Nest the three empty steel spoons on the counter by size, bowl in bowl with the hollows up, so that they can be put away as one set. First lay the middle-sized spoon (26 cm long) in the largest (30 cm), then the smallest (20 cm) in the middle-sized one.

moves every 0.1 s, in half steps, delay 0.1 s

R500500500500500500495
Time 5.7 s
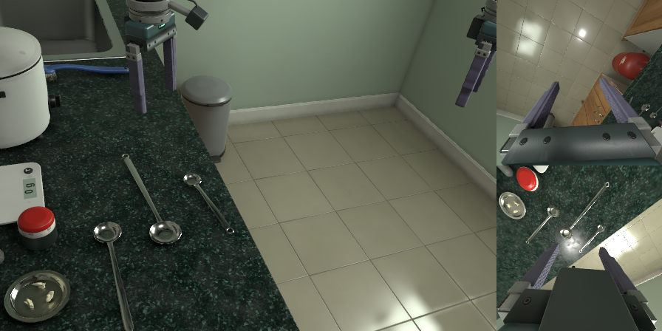C539 R475611425507600498544499590080e423550454 L619601439501600494440496420080e617542498

R494504491500502500500
R488512475500506500487
R480518461501516502500
R477522453501528504488
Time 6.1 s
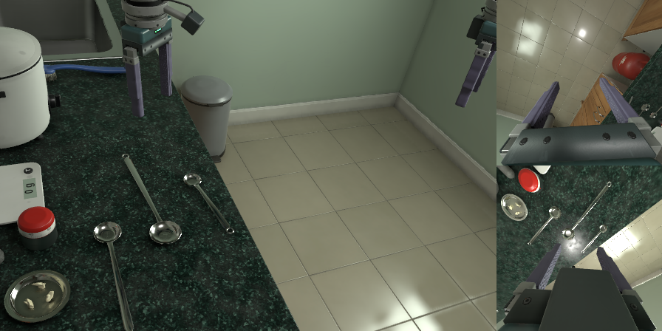C539 R473613420507600498549498587067e424551453 L619601439501600494440496420080e617542498

R474524450501534504500
R472524445500538504492
R472524445500540504500
R472526446501540504493
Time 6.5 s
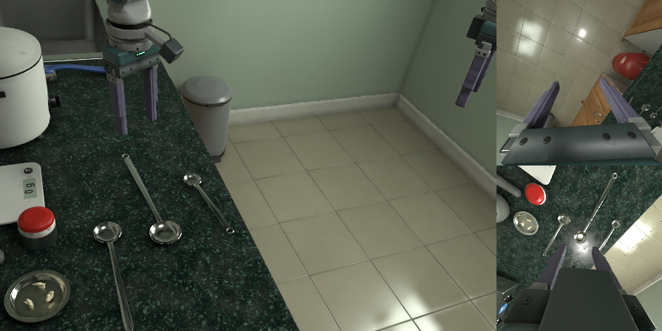C539 R468618410504600498570499572051e428555451 L619601439501600494440496420080e617542498

R472526446501540504500
R472526446501540504492
R472524445501538504500
R472524446501536504496
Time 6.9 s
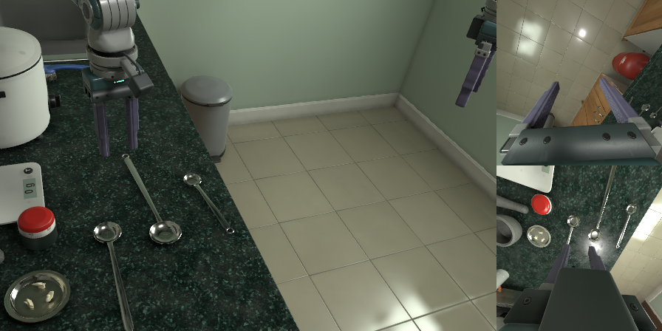C539 R462624399501600500587499549036e434558447 L619601439501600494440496420080e617542498

R475520452501528502500
R481518462501518502500
R488512475
R495506487498502501500
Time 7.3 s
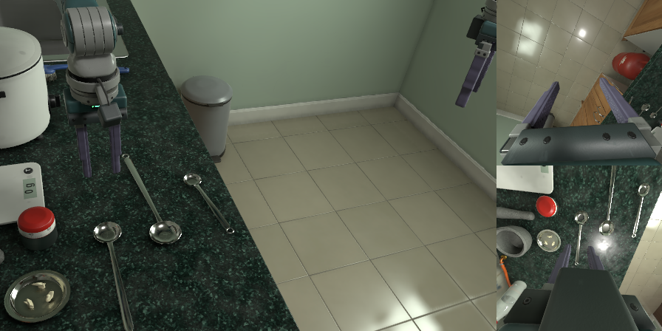C539 R458627391500600501593500537032e440559442 L619601439501600494440496420080e617542498

hold
hold
hold
R500504500 L500504500
R500514500e501516502 L500514500e500514500
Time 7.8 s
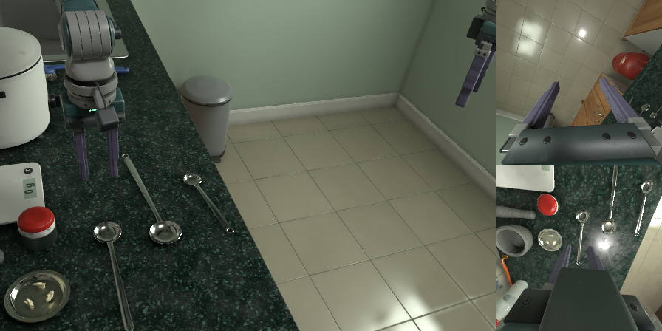C539 R458628390500600500593500536032e440559442 L619601439501600494440496420080e617542498

R501530502e501532502 L500530500e500530500
R501542502e500544500 L500544500e500542500
R500552500e502546499 L500552500e500548500
R500552500e504548499 L500552500e500548500
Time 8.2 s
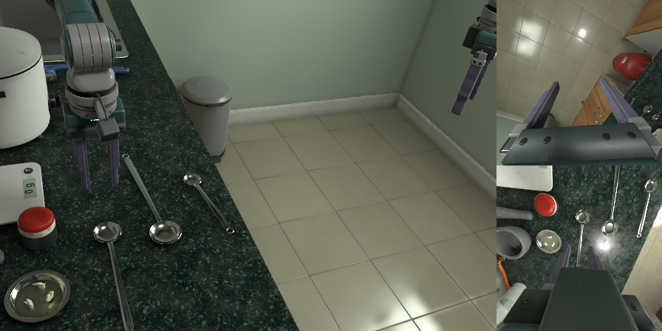C539 R458634390500600500593500536032e440567442 L619608439501600494440496420080e617550498

R500550500e502546499 L500548500e500546500
R500546500e500546500 L500546500e500546500
R500546500e500546500 L500546500e500546500
R500542500e500544500 L500544500e500546500
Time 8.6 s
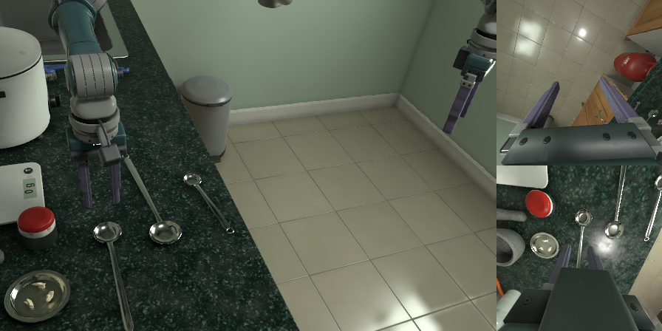C539 R458645390500600500593500536032e441577442 L619618439501600494440496420080e617560498

R500542500e500542500 L500542500e500544500
R497542499e500542500 L500542500e500542500
R498540501e500542500 L500540500e500540500
R500538500e500540500 L500538500e500540500
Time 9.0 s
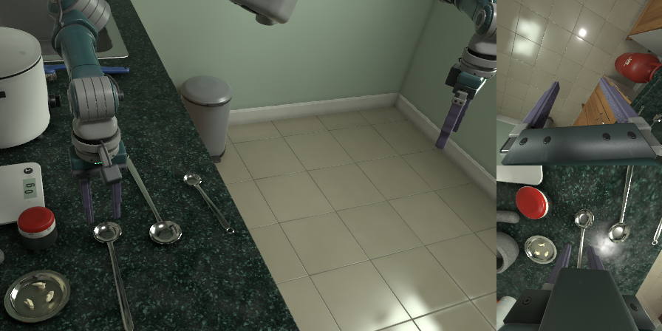C539 R458654390500600500593500536032e441585442 L619627439501600494439496421080e617568498

R502534499e497538499 L500534500e503538501
R500526500e496534500 L500526500e503532501
Le502518499
hold
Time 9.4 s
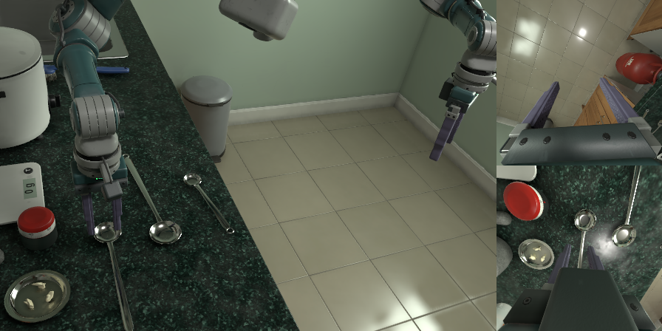C539 R458660390500600500593500537032e440592442 L619633439501600494440496420080e617575498

hold
hold
hold
R502502499
R504510500505500502500
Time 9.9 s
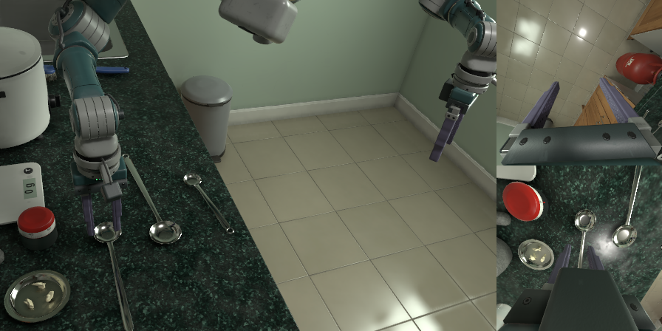C539 R458660390500600500593500536032e440592442 L619633439501600494440496420080e617575498

R507522502512500504497
R512536502517500506500
R514546503518500508500
R510550503511498506500
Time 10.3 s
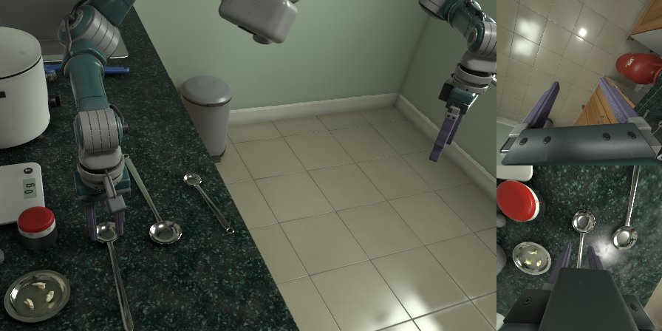C539 R460665391497600509593499536032e450592437 L619633439501600494440496420080e617575498

R503548503505500502491
R496540501501500502500
R498528501
R500516500
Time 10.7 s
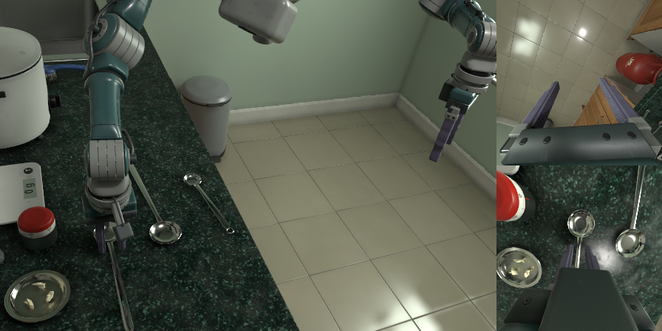C539 R460674391495599513593500537023e458592434 L619633439501600494440496420080e617575498

hold
hold
R500500500500500500477
hold
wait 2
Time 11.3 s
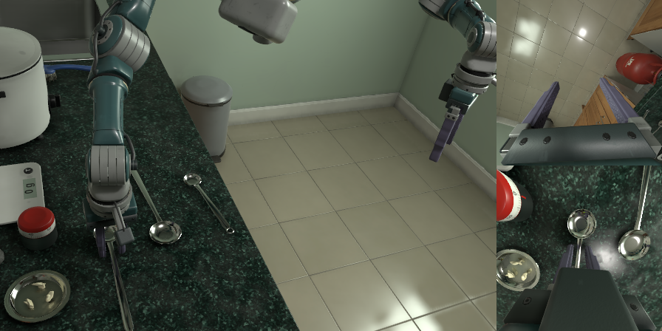C539 R460675391495599513593500537023e459592433 L619633439501600494440496420080e617575498

hold
hold
hold
hold
hold
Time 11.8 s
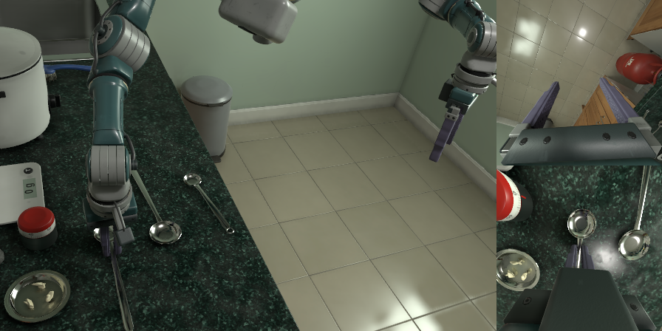C539 R460675391495599513593500537007e459592433 L619633439501600494440496420080e617575498

hold
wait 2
R500484500
R499462498
R497438499500498500500
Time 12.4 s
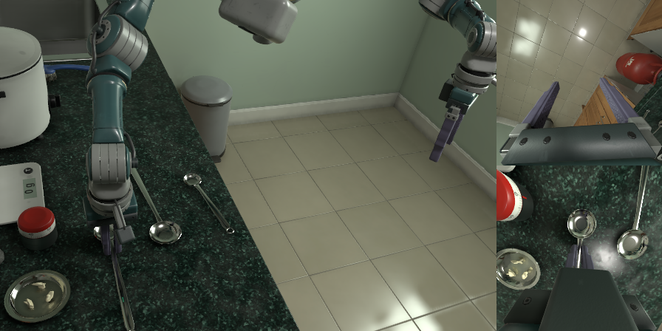C539 R460672391495599513593500537007e455592435 L619633439501600494440496420080e617575498

R498426501500492500500
R501438502500470500500
R501462504502446499500
R501480504502432499500
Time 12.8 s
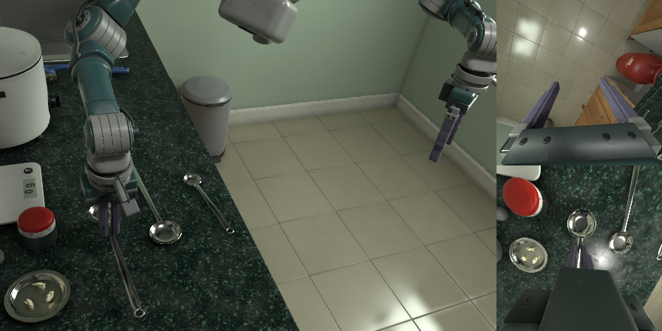C539 R460660391492599511584500555007e447590436 L619633439501600494440496420080e617575498

R501488504502432499500
R502490506500432500500
R504492505500432500500
R504494505500432500500e485500510
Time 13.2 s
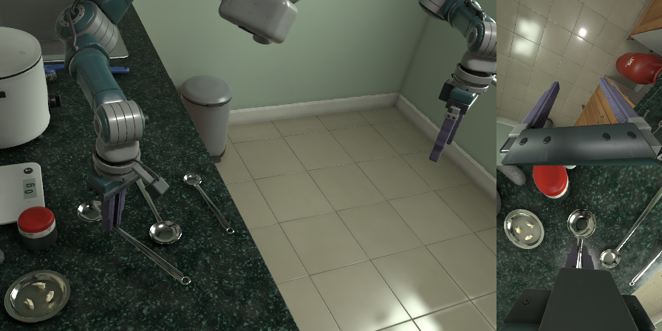C539 R461658392487599506548500588007e444589438 L619633439501600494440496420080e617575498

R504494505502430499500
R506494509502430499500
R506496509500432500500
R508498510500432500500
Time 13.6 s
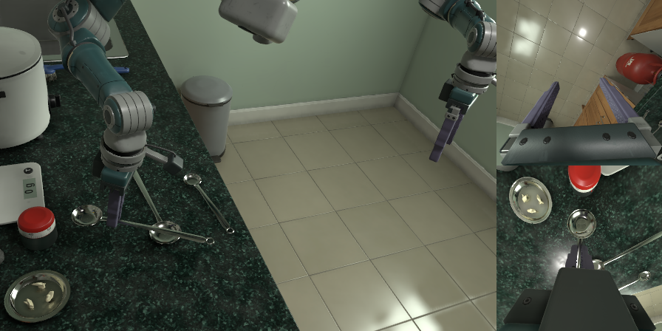C539 R462657394486599500501500600007e440588439 L619633439501600494440496420080e617575498

R508500510500432500500
R509500512502432499500
R510500513502432499500
R511500513500432500500
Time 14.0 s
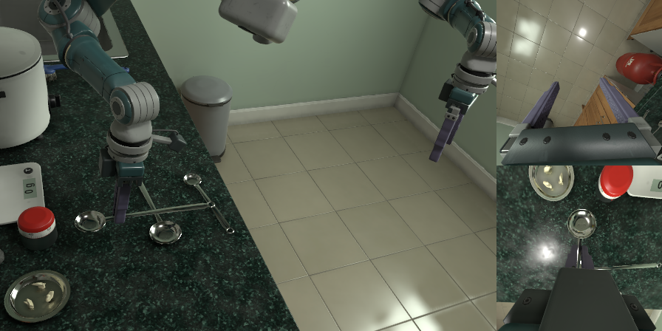C539 R464657396487599494454500589007e436586441 L619633439501600494440496420080e617575498

R511502511500432500500
R511502513502432499500
R511502513502430499500
R510500513500430500500
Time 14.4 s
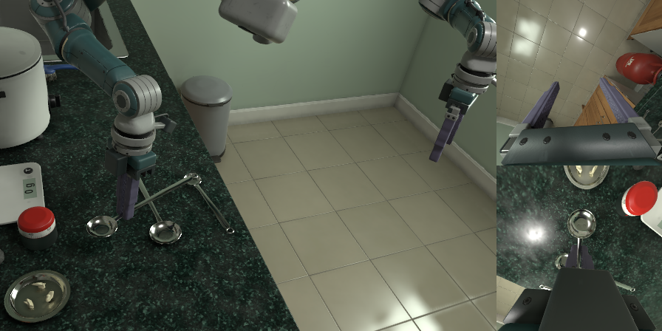C539 R466657399492599489417500556007e432584443 L619633439501600494440496420080e617575498

R510500513500432500500
R512500515500432500500
R512502515500430500500
R512502515500432500500
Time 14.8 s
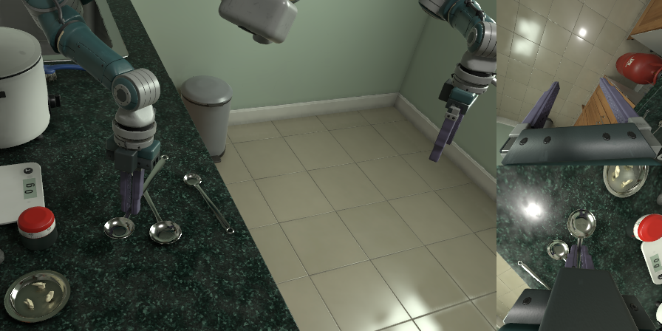C539 R468657402498599486401500511007e429581444 L619633439501600494440496420080e617575498

R510502515502432499500
R512500515502436499500
R513500516500440500500
R513502516500456500500
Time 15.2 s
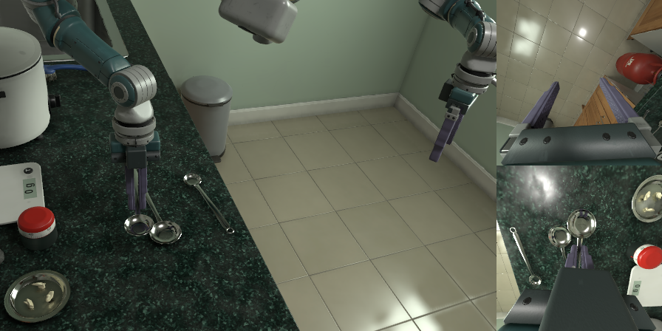C539 R471657405505599487406500466007e427579445 L619633439501600494440496420080e617575498

R511502517500472500500
R506500510500486500500
hold
R500500500
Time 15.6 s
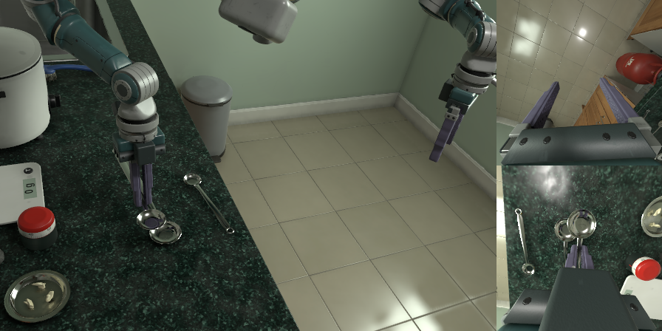C539 R472658407506599488411500454007e427578445 L619633439501600494440496420080e617575498

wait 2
R505510507
R510522515
R517536526
R519542531
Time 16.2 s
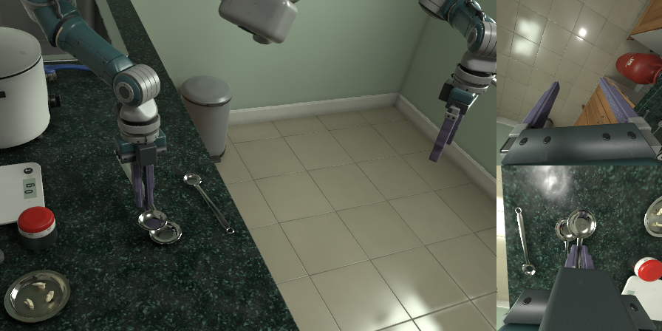C539 R473660409506599488411500454007e428581446 L619633439501600494440496420080e617575498

R520544533
R517540528
R512532519
R506524509
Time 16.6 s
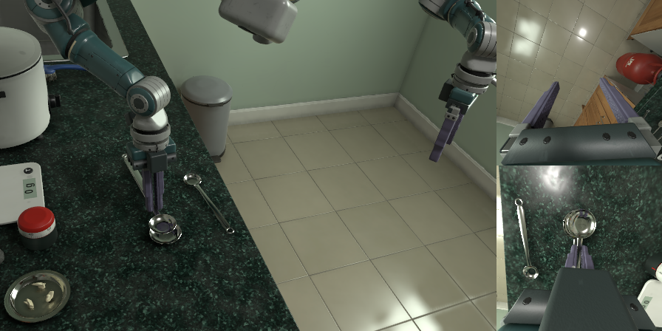C539 R477669415506599488411500454007e430586447 L619633439501600494440496420080e617575498

R503518503
R501516502
hold
hold
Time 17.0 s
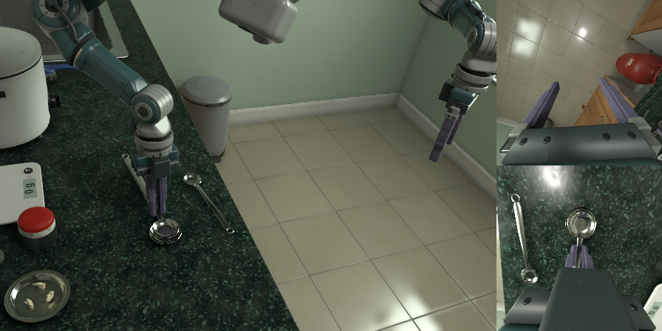C539 R478673416506599488411500454007e431588447 L619633439501600494440496420080e617575498

hold
R499500498500500500516
hold
hold
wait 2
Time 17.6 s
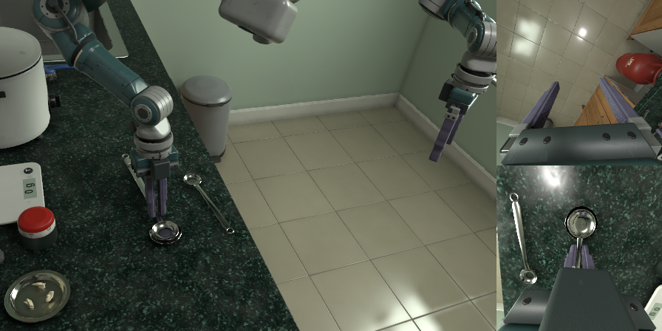C539 R478673416506599488411500454019e431588447 L619633439501600494440496420080e617575498

hold
R500496500
R501482502
R501466502500504500500
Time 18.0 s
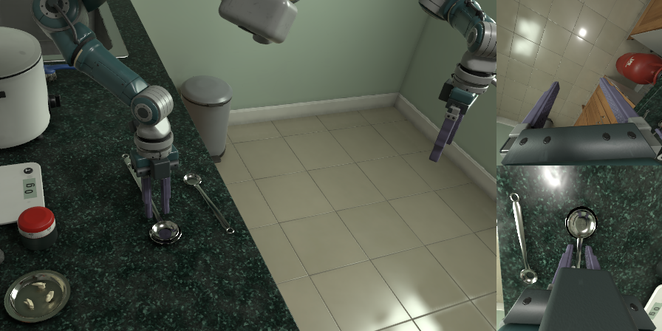C539 R478672416506599488411500454023e431587447 L619633439501600494440496420080e617575498

R502460506502524499500
R506466509503548501500
R509478512503564501500
R509486512503570501500e513522506
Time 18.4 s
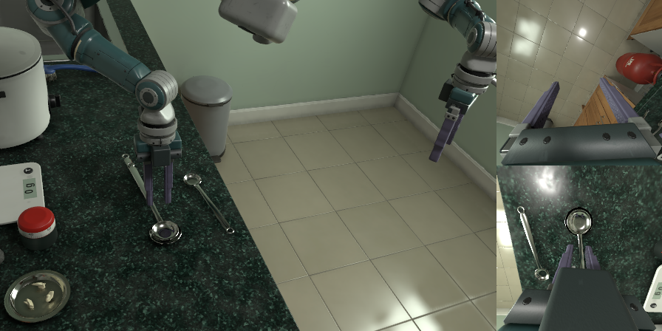C539 R479665417502599488402500480023e430586447 L619633439501600494440496420080e617575498

R510490513504572500500
R512492515504572499503
R515496516504572499500
R514496518504572499500
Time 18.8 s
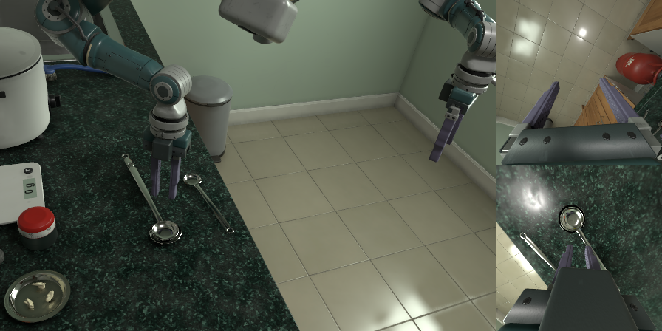C539 R481663420497599490405500530023e433591448 L619633439501600494440496420080e617574498

R516496518502572499500
R516496518502572499500
R518498519503572497500
R516498519503572497500
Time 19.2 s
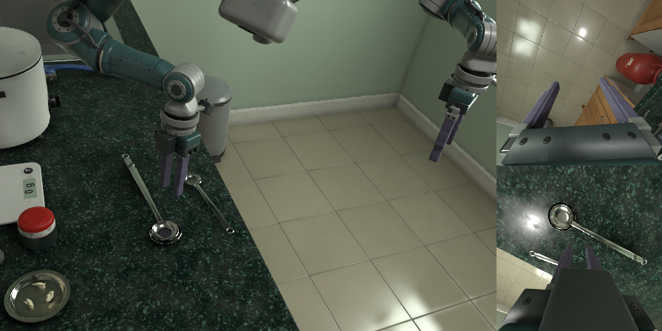C539 R484662424494600495432500573026e437595449 L619633439501600494440496420080e617574498

R516496518501572497500
R517496517501572497500e519526516
R518496519501572497503e519526520
R518496519501570497500e515520516
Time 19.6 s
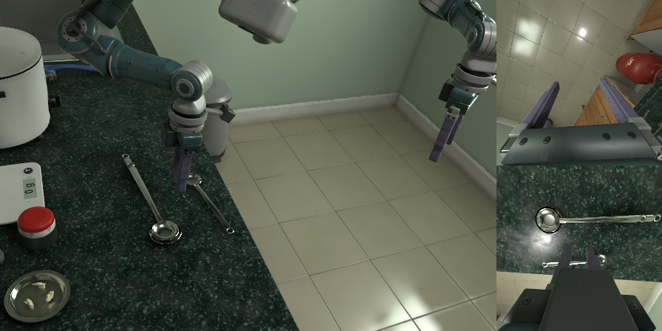C539 R488662428494600499476500597026e441600452 L619633439501600494440496420080e617574498

R517496517500572496500e509510505
R517496517500572496500e504504500
R517496517499572496500e503500497
R519496516499572498500e507504502
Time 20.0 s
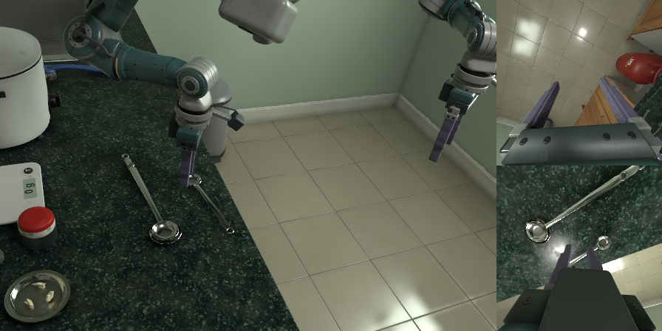C539 R491661431497600501526500597029e442602453 L619633439501600494440496420080e617575498

R517496517499572498500e505504502
R517496517499570496500e504502500
R518496519497568497503e502498495
R520496518499562498500e505500496
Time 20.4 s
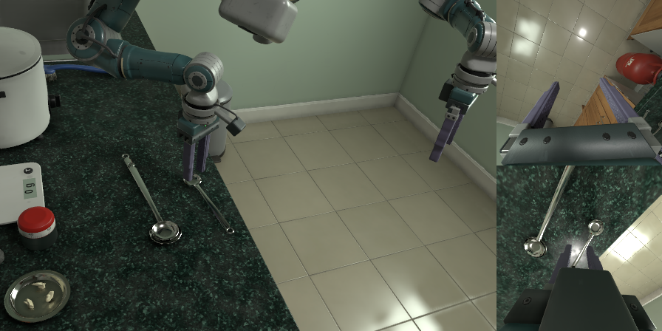C539 R495660435499600500569500572029e443602453 L619633439501600494440496420080e617575498

R520496518499546498500e510504498
R517496517499530498500e510506498
R511498511500516500500e506502498
hold
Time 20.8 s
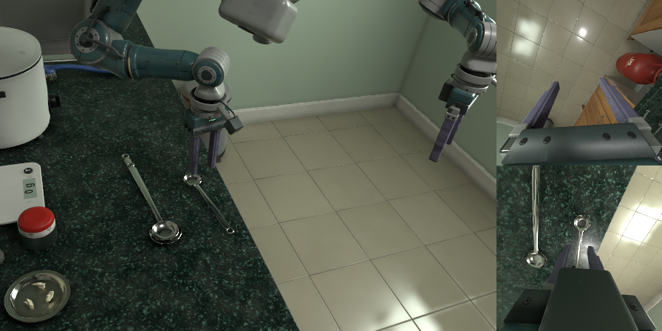C539 R498659438500600500584500554032e445603452 L619633439501600494440496420080e617575498

R500500500500500500500
hold
hold
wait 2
R500514500500500500497
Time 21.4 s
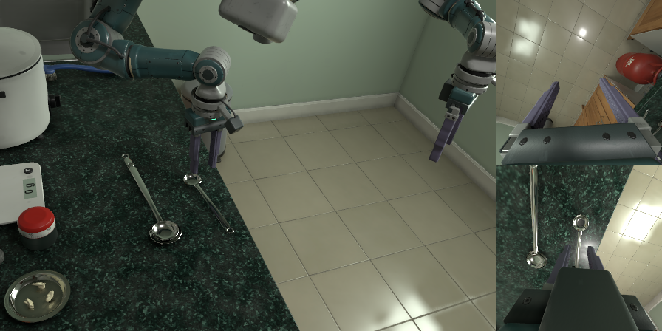C539 R498659438500600500585500553032e445603452 L619633439501600494440496420080e617574498

R500530500500500500492
R502550499
R502560499500498500491
R502556499
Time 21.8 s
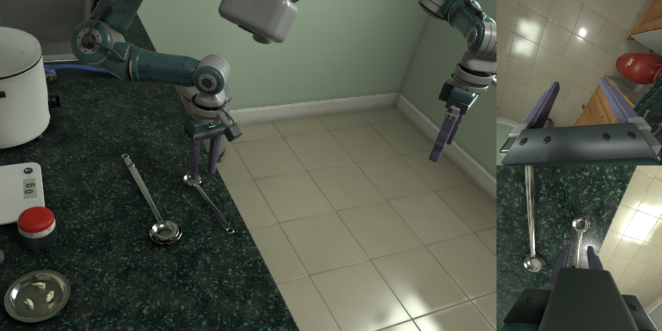C539 R498666438500600500584500554023e446604454 L619633439501600494440496420080e617574498

R500544500
R500532500
R500522500
R502512499
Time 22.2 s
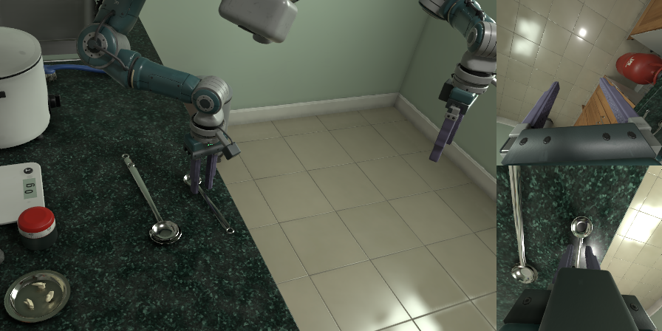C539 R499675438500600500584500554023e447605455 L619633439501600494440496420080e617574498

R500504500
hold
R500500500500500500477
hold
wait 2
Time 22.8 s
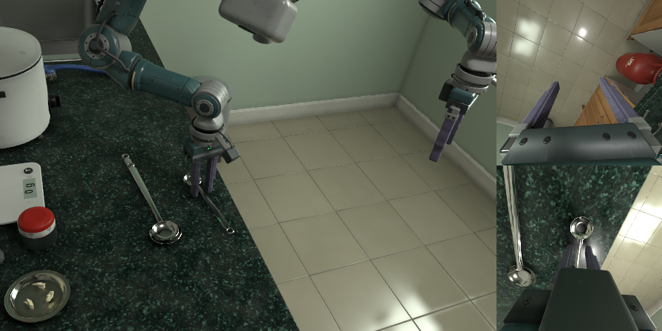C539 R499676438500600500584500554023e447606456 L619633439501600494440496420080e617574498

hold
hold
hold
hold
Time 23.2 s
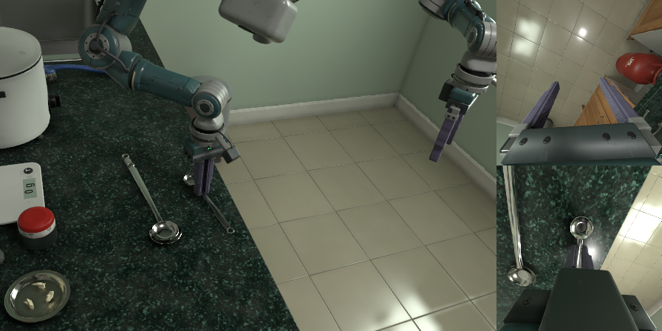C539 R499676438500600500584500554007e447606456 L619633439501600494440496420080e617574498

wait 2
R499482498
R499460498
R499436498500498500500
R500426500500490500500
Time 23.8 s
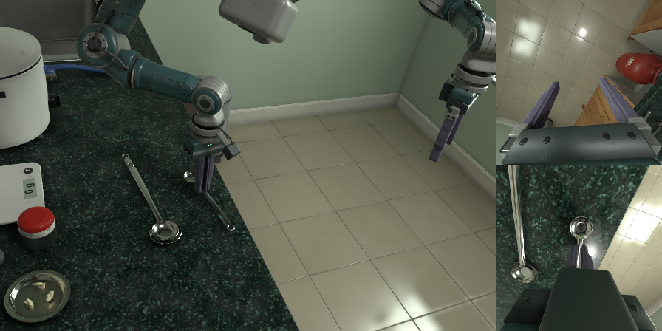C539 R499671437500600500584500554007e446604454 L619633439501600494440496420080e617574498

R497440499500468500500
R497462497501446502500
R497480497501432502500
R496486495500428500500
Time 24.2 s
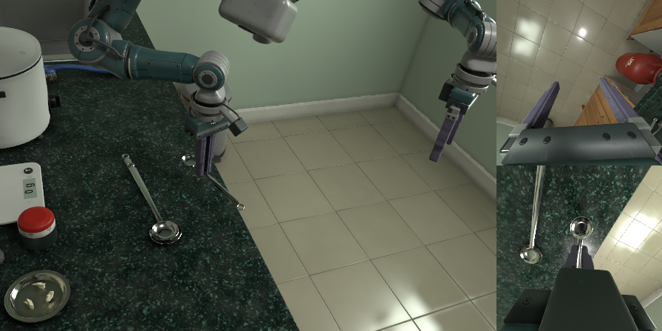C539 R498660437500600500567500575007e444600449 L619633439501600494440496420080e617574498

R493490494500430500500
R493490492500432500500
R494492491502430499500
R492494490502430499500
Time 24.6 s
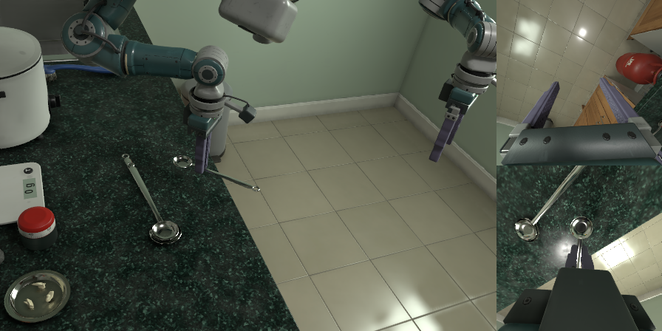C539 R497658436500600500523500597007e442596445 L619633439501600494440496420080e617574498

R490496491500430500500
R489496489500430500500
R489496487500430500500
R488498485500428500500
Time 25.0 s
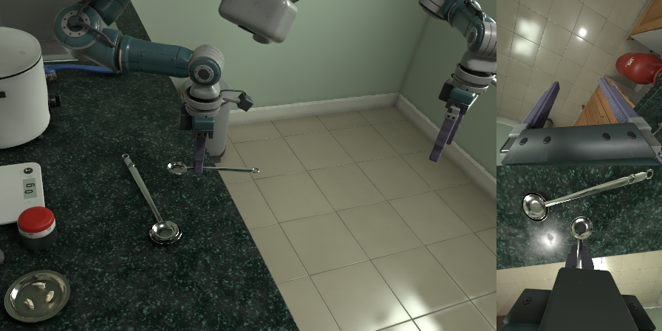C539 R495657434500600500474500597007e440592442 L619633439501600494440496420080e617574498

R488500485500430500500
R489500487500430500500
R488500485500430500500
R488500485500430500500
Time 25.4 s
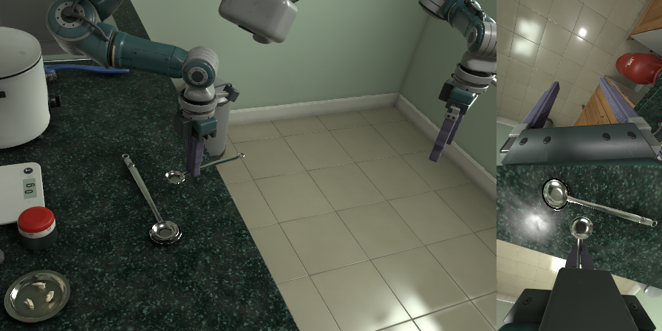C539 R493657431500600500431500572007e438588440 L619633439501600494440496420080e617574498

R488500485500428500500
R488500485500428500500
R488500485500430500500
R488500485500430500500
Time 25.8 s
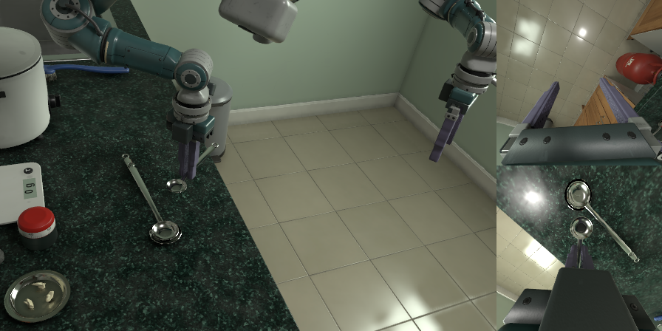C539 R490657428500600500405500530007e437584439 L619633439501600494440496420080e617574498

R486498486500430500500
R488498485500430500500
R485500484500434500500
R487500484500438500500
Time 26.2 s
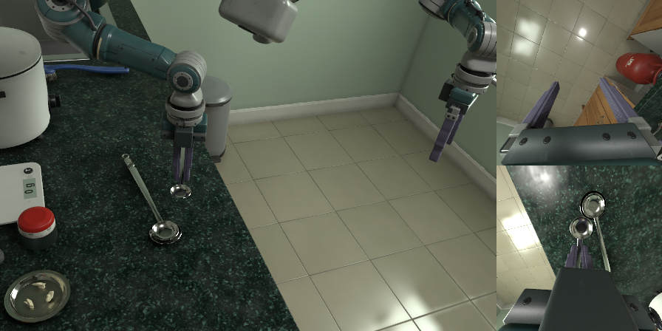C539 R488657425500600500402500481007e435581438 L619633439501600494440496420080e617574498

R485500484500454500500
R486500486498470501500
R492500490498486501500
hold
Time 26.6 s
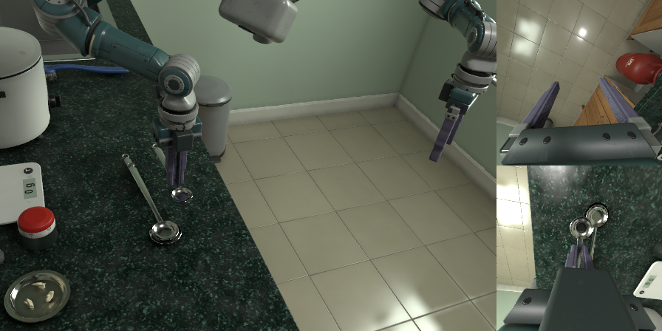C539 R485657422500600500411500454007e434580438 L619633439501600494440496420080e617574498

hold
hold
R493516492
R484532482
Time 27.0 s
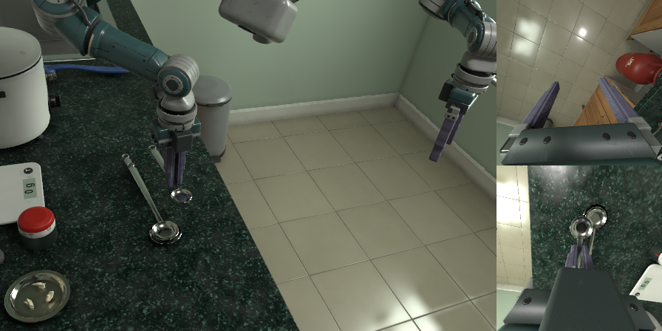C539 R484658421500600500411500453007e434580438 L619633439501600494440496420080e617574498

R474548474
R472554468
R476548473
R484536482
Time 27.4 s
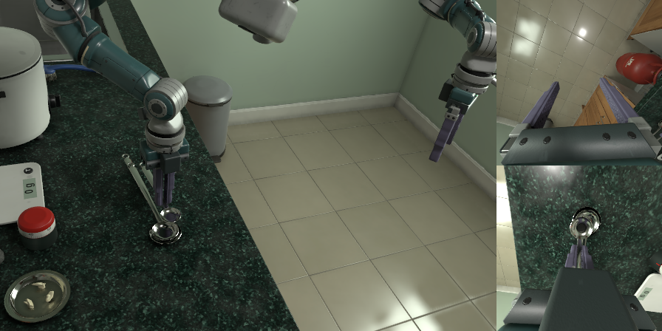C539 R479668416500600500411500454007e436583439 L619633439501600494440496420080e617574498

R493526492
R497520499
R500512500
hold
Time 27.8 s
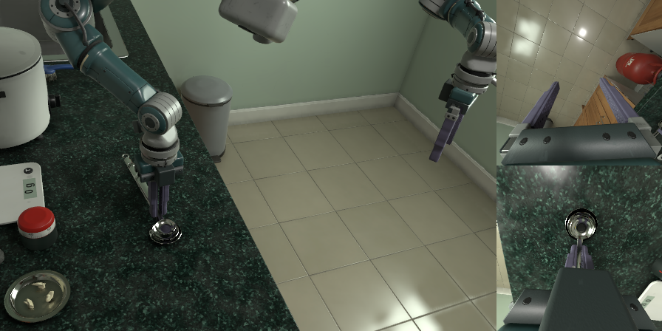C539 R478672415500600500411500454007e437584439 L619633439501600494440496420080e617574498

hold
hold
R500498500502500499516
hold
R500500500500500500500
